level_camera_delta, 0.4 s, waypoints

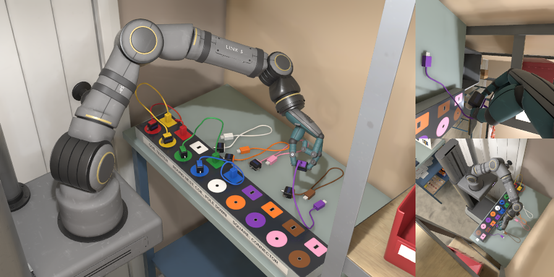R 214 822 889, -23 74 -63, 91 -6 -40, 12, tips 13 22 104, 13 56 105, 5 37 56. Base. Camera 1838, 1 65 76, 100 -1 0

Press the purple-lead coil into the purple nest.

R460520470490537512488t500505499i501496499m500500499 B500500500
